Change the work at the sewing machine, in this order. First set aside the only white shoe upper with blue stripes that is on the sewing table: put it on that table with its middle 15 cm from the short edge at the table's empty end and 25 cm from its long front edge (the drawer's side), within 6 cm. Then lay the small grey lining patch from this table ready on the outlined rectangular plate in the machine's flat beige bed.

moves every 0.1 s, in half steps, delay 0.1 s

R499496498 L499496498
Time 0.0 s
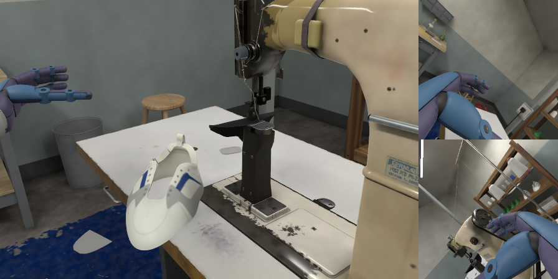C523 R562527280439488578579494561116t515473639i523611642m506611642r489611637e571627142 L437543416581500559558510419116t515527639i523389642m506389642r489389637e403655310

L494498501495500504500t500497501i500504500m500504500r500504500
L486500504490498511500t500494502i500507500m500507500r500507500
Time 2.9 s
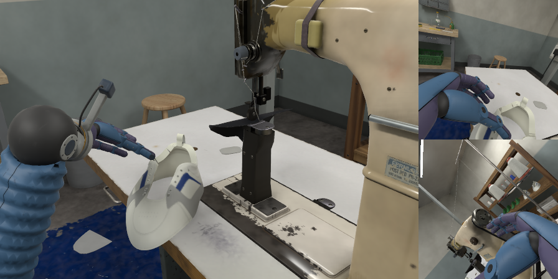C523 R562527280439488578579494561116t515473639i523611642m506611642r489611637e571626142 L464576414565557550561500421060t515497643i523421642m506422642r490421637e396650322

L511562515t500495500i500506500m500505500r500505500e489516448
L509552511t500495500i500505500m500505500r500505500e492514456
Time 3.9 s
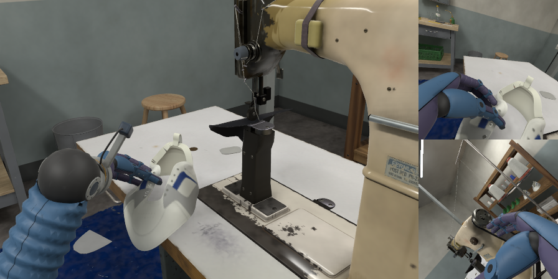C523 R562527280439488578579494561116t515473639i523611642m506611642r489611637e571626142 L467594418564557551563500422021t515474645i522440640m506436641r490435638e393654308

Lt500497500r500509499
Lt501487499i500507499m500507499
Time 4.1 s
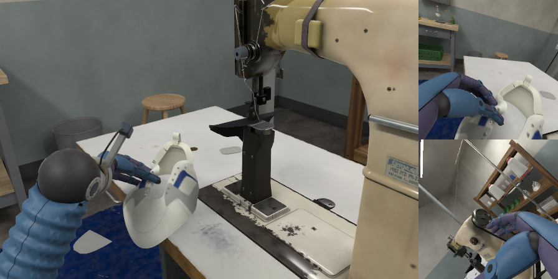C523 R562527280439488578579494561116t515473639i523611642m506611642r489611637e571626142 L467594418564557551563500422017t515472645i522441640m506438641r490437639e393654308

Lt502471496i498514495m500510497r500506497
Lt503460493i498518493m500512496r500508497
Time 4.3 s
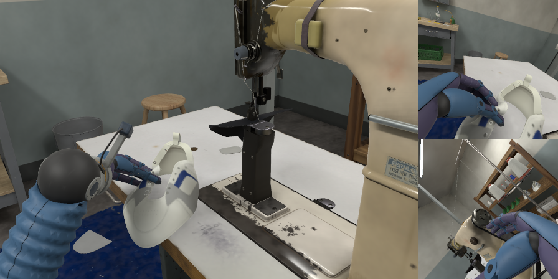C523 R562527280439488578579494561116t515473639i523611642m506611642r489611637e571626142 L467594418564557551563500422016t515473645i522443641m506440641r490440639e393654308

Lt502461492i497520492m499512496
Lt502463491i497521492m499513496r500505498
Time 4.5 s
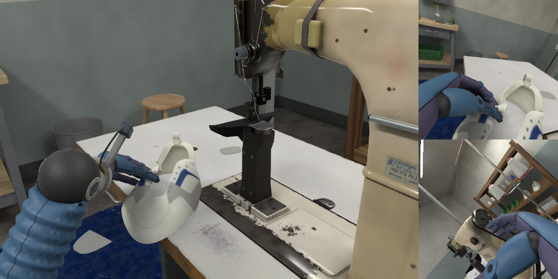C523 R562527280439488578579494561116t515473639i523611642m506611642r489611637e571626142 L467594418564557551563500422005t517464644i522445640m506444641r490442637e393654308

Lt502463491i497522492m500513496r500505498
Li498523491m500513495
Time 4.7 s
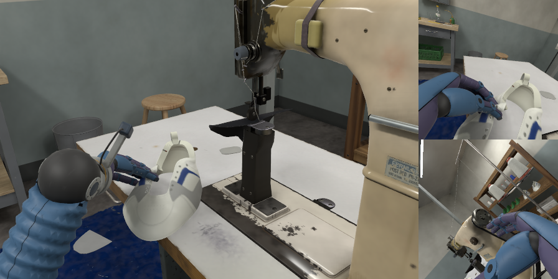C523 R562527280439488578579494561116t515473639i523611642m506611642r489611637e571626142 L467594418564557551563500422002t517463644i521445641m505446641r490444637e393654308

Lt502462490i497524490
Lm499513494r500503499
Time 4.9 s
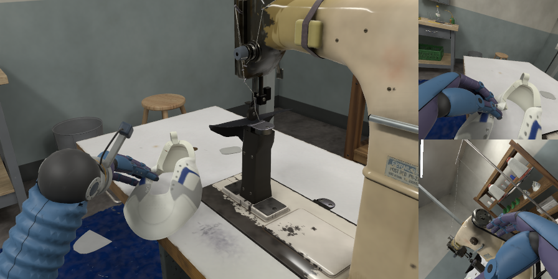C523 R562527280439488578579494561116t515473639i523611642m506611642r489611637e571626142 L467594418564557551563500422001t518462645i523445642m506447642r490446636e393654308

L498494501
L496478506
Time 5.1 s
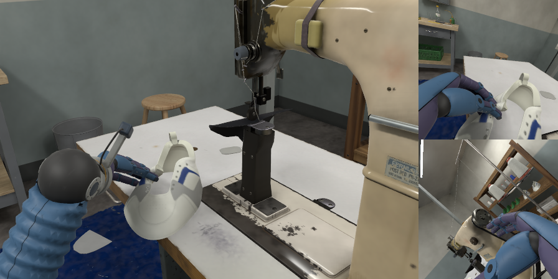C523 R562527280439488578579494561116t515473639i523611642m506611642r489611637e571626142 L467594418564557551563500422001t516461644i519444642m505447642r490447636e393654308

L495458513t503463490i500526489r500502500
L493440525
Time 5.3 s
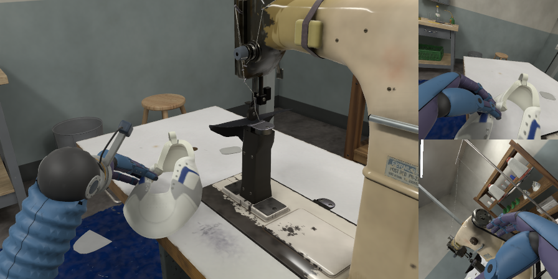C523 R562527280439488578579494561116t515473639i523611642m506611642r489611637e571627142 L467592419564557551563500422000t516461644i518444643m505448642r490448636e394653310

L491430534i500526488r500502500e515472581
L486428548t502462490m500512494r500502499
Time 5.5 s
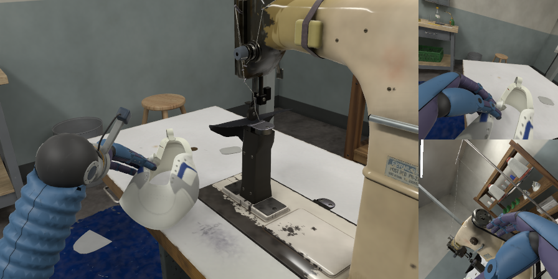C523 R562527280439488578579494561116t515473639i523611642m506611642r489611637e571627142 L467587421564557551563500422000t516461644i519444643m505448642r490449636e396652316

L484436555r500502499
L485452552r500502500
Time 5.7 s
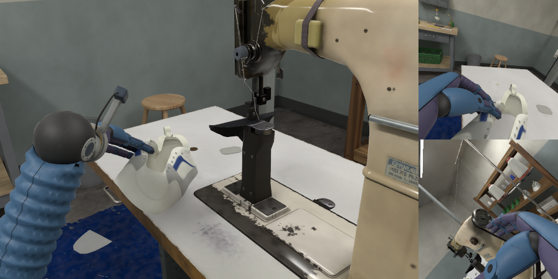C523 R562527280439488578579494561116t515473639i523611642m506611642r489611637e571627142 L465579426564557551563500422000t516460644i515444643m504449642r490450636e397648325

L488466542t502464489i504527487
L491480524
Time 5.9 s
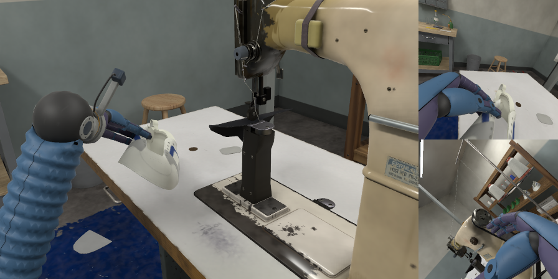C523 R562527280439488578579494561116t515473639i523611642m506611642r489611637e571627142 L464574432564557551563499422000t517459645i515443643m504449642r490451635e398645332

Lr500502500
Li504528487m501512494
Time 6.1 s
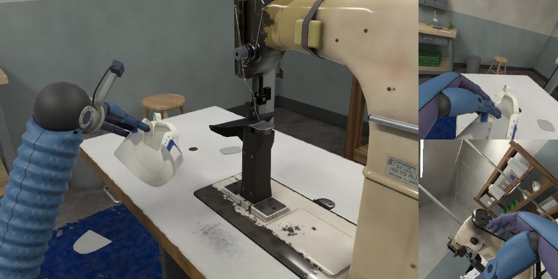C523 R562527280439488578579494561116t515473639i523611642m506611642r489611637e571627142 L463573435564557551563499422000t517460644i515443643m504449642r489452636e399644335

Lr500502499
Lt502463490r500503499
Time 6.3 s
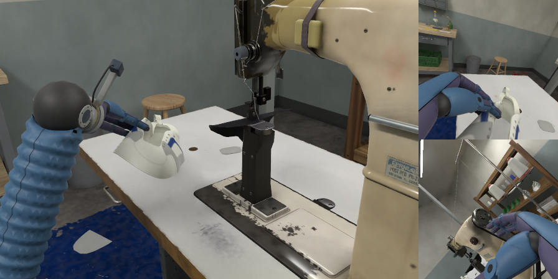C523 R562527280439488578579494561116t515473639i523611642m506611642r489611637e571627142 L463572436564557551563499422000t517460644i515443643m504449642r489453636e399644335

hold
Li501528487
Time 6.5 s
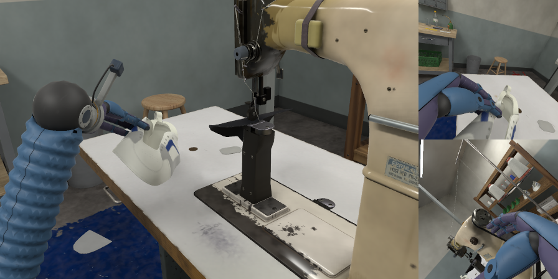C523 R562527280439488578579494561116t515473639i523611642m506611642r489611637e571627142 L463572435564557551563500422000t519460644i517444644m505449642r489453636e399644335

hold
hold
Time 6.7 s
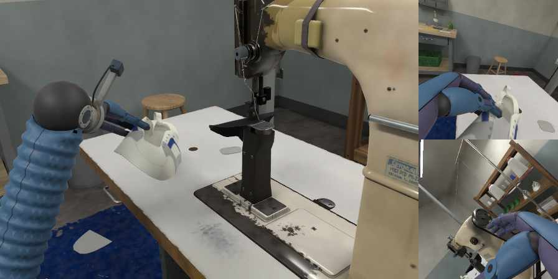C523 R562527280439488578579494561116t515473639i523611642m506611642r489611637e571627142 L463572435564557551563500422000t519460644i518444644m505449642r489454636e399644335

Lt499462489m500512494
hold
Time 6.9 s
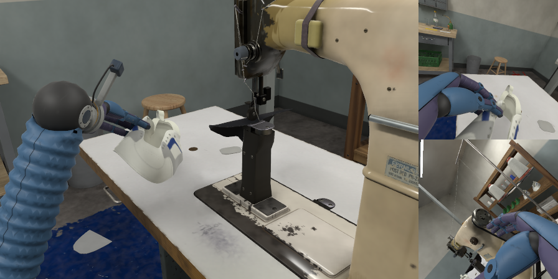C523 R562527280439488578579494561116t515473639i523611642m506611642r489611637e571627142 L463572435564557551563500422000t521460644i521444644m505450642r489454636e399644335

Lm500512494
Li497528487r501502500
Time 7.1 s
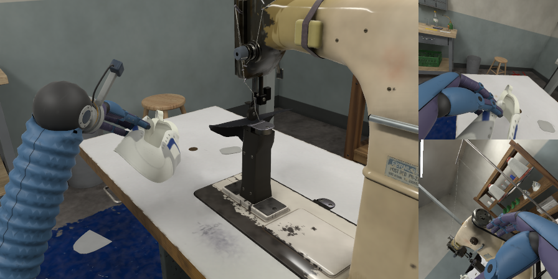C523 R562527280439488578579494561116t515473639i523611642m506611642r489611637e571627142 L463572435564557551563500422000t521460644i521444644m505450642r489454636e399644335

hold
Lm500512494
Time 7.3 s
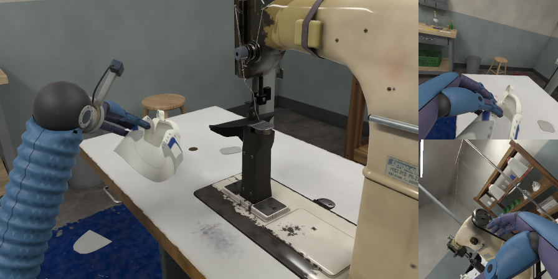C523 R562527280439488578579494561116t515473639i523611642m506611642r489611637e571627142 L463572435564557551563500422000t522460644i523444644m506451642r490454636e399644335

Lt496460489i492527487r500502499
Lm500511495
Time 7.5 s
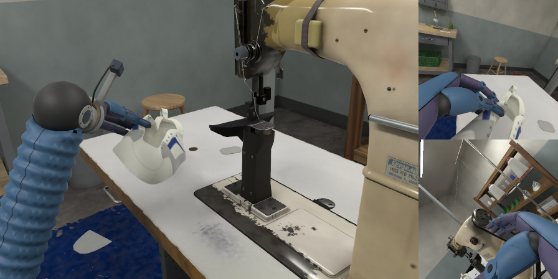C523 R562527280439488578579494561116t515473639i523611642m506611642r489611637e571627142 L463573435564557551563500422000t524461644i526446644m506453641r490455636e399644335

Lt495460488r500502499
hold
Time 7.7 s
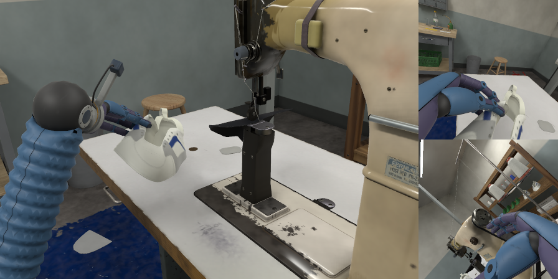C523 R562527280439488578579494561116t515473639i523611642m506611642r489611637e571627142 L463573435564557551563499422000t525461645i528446644m506453642r490456636e399644335

hold
Lt495457488i490526487m498511494
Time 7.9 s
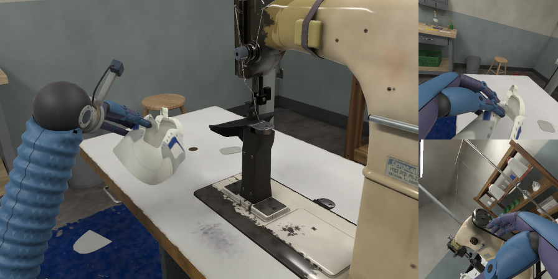C523 R562527280439488578579494561116t515473639i523611642m506611642r489611637e571627142 L463573435564557551563499422000t525463644i528448644m507454642r490456636e399644335

hold
hold
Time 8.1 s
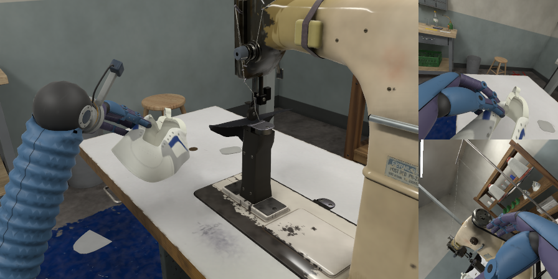C523 R562527280439488578579494561116t515473639i523611642m506611642r489611637e571627142 L463573435564557551563499422000t524463644i527447644m506454642r490457635e399644335

Li494529486r500501500
hold
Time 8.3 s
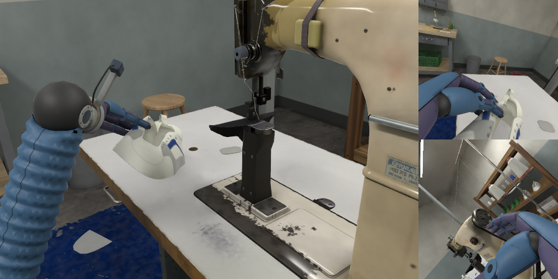C523 R562527280439488578579494561116t515473639i523611642m506611642r489611637e571627142 L463572435564557551563500422000t522461644i523445645m504455641r490457635e399644335

hold
Lr500501500
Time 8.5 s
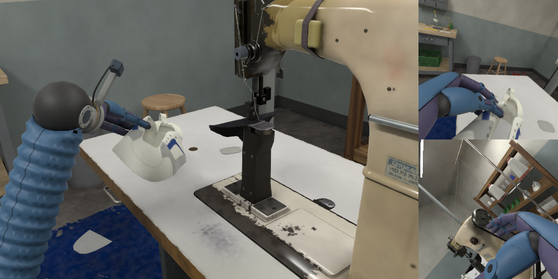C523 R562527280439488578579494561116t515473639i523611642m506611642r489611637e571627142 L463572435564557551563500422000t522462644i523446645m504455641r490457635e399644335

hold
hold
